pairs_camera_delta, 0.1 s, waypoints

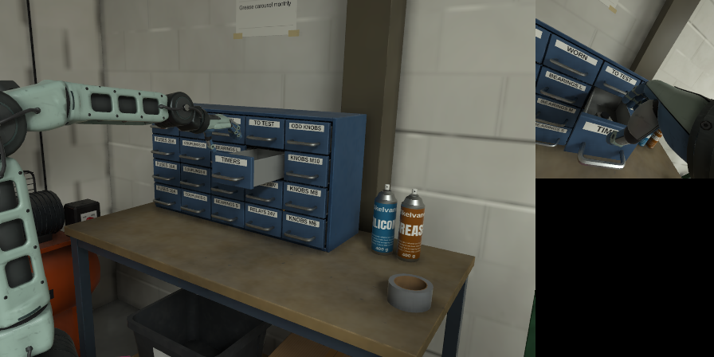R -126 -103 1202, 19 68 71, 70 -60 39, 57, tips 13 5 105, 18 75 105, 3 74 105, -11 74 102, -23 76 92. Camera 1363, 2 -97 -22

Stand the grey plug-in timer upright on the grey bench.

position x=+15 y=-12 z=+21 rotation rx=-2.5 ry=+8.5 rz=+9.5 grip=+1 thumb thumb_x=+0 thumb_y=+0 thumb_z=+0 index index_x=+0 index_y=+0 index_z=+0 middle middle_x=+1 middle_y=+1 middle_z=+0 ring ring_x=+0 ring_y=+0 ring_z=+0 little little_x=+0 little_y=+0 little_z=+0
